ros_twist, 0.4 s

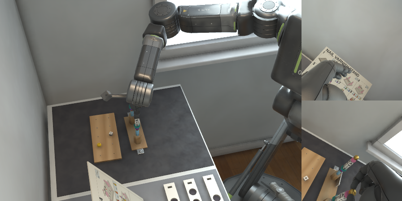R 386 -431 161, 0 -1 -100, -66 -75 1, 3, tips 17 33 107, 18 58 108, 7 44 67, -10 41 59, -21 41 54. L 511 105 386, -5 -98 -18, -100 5 1, 96, tips 15 12 123, 21 -106 124, 4 -106 125, -13 -107 122, -28 -104 102. Base. Camera 944 234 1088, -48 -51 -71, -73 69 0

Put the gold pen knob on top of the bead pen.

right_twist: {linear: {x: 0.002, y: 0.000, z: -0.004}, angular: {x: 0.00, y: 0.00, z: 0.44}}
right_gripper: {position: 0.008}
right_thumb: {thumb_x: 0.000, thumb_y: -0.009, thumb_z: 0.002}
right_index: {index_x: 0.000, index_y: 0.013, index_z: 0.002}
right_middle: {middle_x: 0.000, middle_y: 0.000, middle_z: 0.000}
right_ring: {ring_x: 0.000, ring_y: 0.000, ring_z: 0.000}
right_little: {little_x: 0.000, little_y: 0.000, little_z: 0.000}
left_twist: {linear: {x: -0.001, y: 0.000, z: 0.000}, angular: {x: 0.00, y: 0.00, z: 0.00}}
left_gripper: {position: 0.096}
left_thumb: {thumb_x: 0.000, thumb_y: 0.000, thumb_z: 0.000}
left_index: {index_x: 0.000, index_y: 0.000, index_z: 0.000}
left_middle: {middle_x: 0.000, middle_y: 0.000, middle_z: 0.000}
left_ring: {ring_x: 0.000, ring_y: 0.000, ring_z: 0.000}
left_little: {little_x: 0.000, little_y: 0.000, little_z: 0.000}
cmd_vel: {linear: {x: 0.000, y: 0.000}, angular: {z: 0.000}}
